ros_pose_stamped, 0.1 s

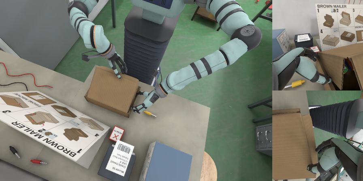R 522 5 1002, 43 64 -64, -83 1 -56, 44, tips 12 11 104, 17 67 105, 3 68 105. L 589 111 927, 0 -67 -74, -100 -4 3, 64, tips 18 -2 105, 21 -78 105, 4 -78 105. Base. Camera 832 139 1552, -43 -7 -90, -36 93 10
right_pose: {position: {x: 0.5221, y: 0.0052, z: 1.0018}, orientation: {x: -0.704, y: 0.568, z: 0.036, w: 0.425}}
right_gripper: {position: 0.0444}
right_thumb: {thumb_x: 0.0125, thumb_y: 0.0106, thumb_z: 0.1043}
right_index: {index_x: 0.0170, index_y: 0.0674, index_z: 0.1049}
right_middle: {middle_x: 0.0030, middle_y: 0.0678, middle_z: 0.1050}
left_pose: {position: {x: 0.5889, y: 0.1107, z: 0.9269}, orientation: {x: 0.679, y: -0.641, z: 0.248, w: 0.260}}
left_gripper: {position: 0.0642}
left_thumb: {thumb_x: 0.0180, thumb_y: -0.0016, thumb_z: 0.1049}
left_index: {index_x: 0.0209, index_y: -0.0784, index_z: 0.1052}
left_middle: {middle_x: 0.0036, middle_y: -0.0784, middle_z: 0.1053}
base: {forward: 0.0000, left: 0.0000, turn_left: 0.000}

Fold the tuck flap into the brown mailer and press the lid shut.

right_pose: {position: {x: 0.5312, y: 0.0052, z: 0.9812}, orientation: {x: -0.704, y: 0.572, z: 0.042, w: 0.420}}
right_gripper: {position: 0.0452}
right_thumb: {thumb_x: 0.0126, thumb_y: 0.0103, thumb_z: 0.1043}
right_index: {index_x: 0.0180, index_y: 0.0684, index_z: 0.1059}
right_middle: {middle_x: 0.0030, middle_y: 0.0679, middle_z: 0.1050}
left_pose: {position: {x: 0.5885, y: 0.1102, z: 0.9197}, orientation: {x: 0.681, y: -0.640, z: 0.243, w: 0.261}}
left_gripper: {position: 0.0641}
left_thumb: {thumb_x: 0.0131, thumb_y: -0.0013, thumb_z: 0.1050}
left_index: {index_x: 0.0179, index_y: -0.0780, index_z: 0.1053}
left_middle: {middle_x: 0.0036, middle_y: -0.0786, middle_z: 0.1053}
